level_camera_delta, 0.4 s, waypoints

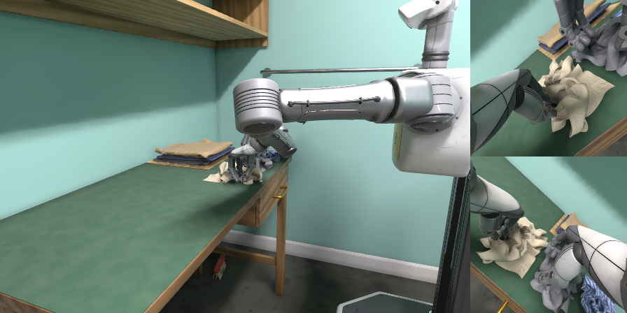R 78 293 1199, -3 100 0, -98 -3 20, 44, tips 14 21 134, 25 81 135, 6 81 135, -11 82 131. L 15 353 1076, -9 99 6, 86 11 -49, 0, tips 16 -36 135, 24 -49 134, 7 -50 135, -11 -52 131. Base. Camera 1171, 0 25 97, 100 1 0

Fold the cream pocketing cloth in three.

R499501500500500500501t500500500i500500500m500500500r500500500 L500487496498500498500t507455476i493521488m498512493r500499500 B500500500
